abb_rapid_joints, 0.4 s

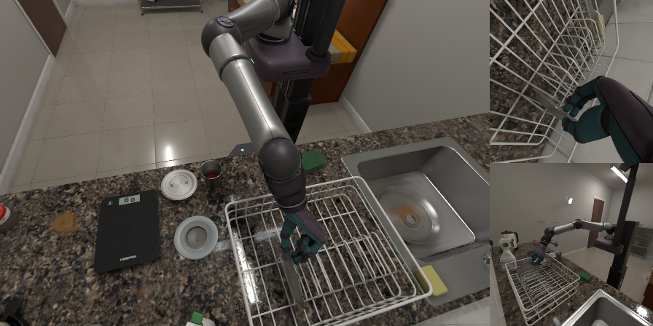R joints -47 87 77 51 -67 42 -89, 241 737 146, 42 54 -73, -91 31 -29, 7, tips 15 37 123, 23 60 124, 7 59 124, -10 43 56, -22 42 51. Torso joints 865. Camera 405 824 679, -19 -55 -82, -97 25 6
MoveAbsJ [-46.9,86.6,76.7,51.1,-67.2,42.4,-89.4], vmax, fine, tool0;
g_MoveTo 7.2;
Set_thumb [15.4,37.4,123.0];
Set_index [23.0,60.0,124.5];
Set_middle [7.1,59.1,124.3];
Set_ring [-9.8,42.9,55.8];
Set_little [-21.7,41.5,51.1];
Set_torso [864.9];

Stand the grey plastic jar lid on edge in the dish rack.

MoveAbsJ [-46.3,86.0,76.6,52.3,-67.3,42.4,-88.7], vmax, fine, tool0;
g_MoveTo 23.0;
Set_thumb [15.4,27.6,124.0];
Set_index [24.0,65.5,125.5];
Set_middle [6.2,65.8,125.3];
Set_ring [-9.8,40.4,63.5];
Set_little [-20.8,39.5,57.6];
